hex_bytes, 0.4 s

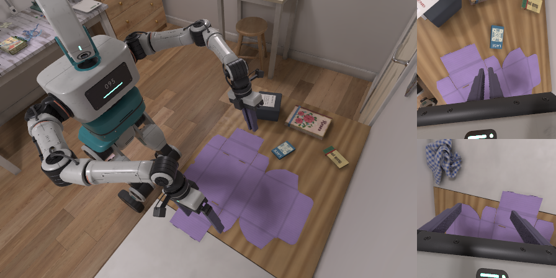R -96 796 261, 28 94 -19, -78 34 52, 128. L 99 787 619, 23 95 -19, 66 -30 -69, 11. Base. Camera 1728, -8 81 59, 100 10 0

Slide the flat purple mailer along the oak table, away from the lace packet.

80080080080080080000096692D8C4788880566FFF800800800
